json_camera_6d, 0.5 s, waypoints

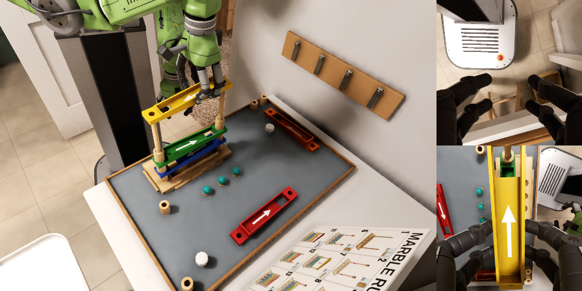R -46 -128 633, -7 64 76, -62 -63 47, 30, tips 19 -23 145, 18 23 146, -18 23 145, -18 -23 146. L -147 -123 947, -9 58 81, 95 -20 25, 44, tips 18 30 147, 18 -30 147, -18 -30 147, -18 30 146. Base. Camera 1446, 6 -65 -76
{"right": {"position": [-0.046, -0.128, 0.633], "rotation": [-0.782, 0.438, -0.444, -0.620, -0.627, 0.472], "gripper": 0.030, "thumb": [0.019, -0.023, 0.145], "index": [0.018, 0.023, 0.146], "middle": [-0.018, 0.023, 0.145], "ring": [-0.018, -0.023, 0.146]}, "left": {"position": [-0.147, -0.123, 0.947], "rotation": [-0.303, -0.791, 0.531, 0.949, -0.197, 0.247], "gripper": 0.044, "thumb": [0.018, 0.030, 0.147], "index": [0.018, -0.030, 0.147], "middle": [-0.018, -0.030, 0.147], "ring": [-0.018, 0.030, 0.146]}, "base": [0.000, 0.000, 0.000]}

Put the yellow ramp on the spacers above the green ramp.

{"right": {"position": [-0.050, -0.089, 0.679], "rotation": [-0.782, 0.438, -0.444, -0.619, -0.627, 0.473], "gripper": 0.015, "thumb": [0.019, 0.003, 0.134], "index": [0.018, -0.016, 0.126], "middle": [-0.018, -0.015, 0.126], "ring": [-0.018, 0.016, 0.126]}, "left": {"position": [-0.147, -0.123, 0.947], "rotation": [-0.302, -0.792, 0.531, 0.949, -0.197, 0.247], "gripper": 0.043, "thumb": [0.018, 0.030, 0.146], "index": [0.018, -0.030, 0.147], "middle": [-0.018, -0.030, 0.147], "ring": [-0.018, 0.030, 0.146]}, "base": [0.000, 0.000, 0.000]}
